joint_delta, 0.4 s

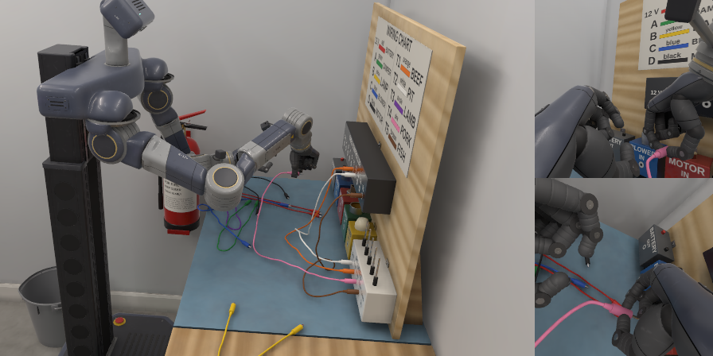R joints 11 77 -62 66 78 -76 -20, 562 45 156, -2 -3 -100, 36 93 -4, 0, tips 17 37 105, 19 57 107, 7 45 63, -10 43 56, -22 42 51. L joints 25 23 -87 111 107 91 -71, 491 76 194, 93 -2 -37, -28 -67 -69, 11, tips 17 -28 106, 18 -65 108, 6 -43 74, -10 -40 66, -22 -39 59. Torso joints 559. Base. Camera 464 -1363 786, 0 91 -41, 100 3 7

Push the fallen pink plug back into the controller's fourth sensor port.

R470507498485479514534501t502513493i503486492m500500500r500500500l500500500 L500500500500500500500499i500500500m500500500r500500499l500500499 B500500500
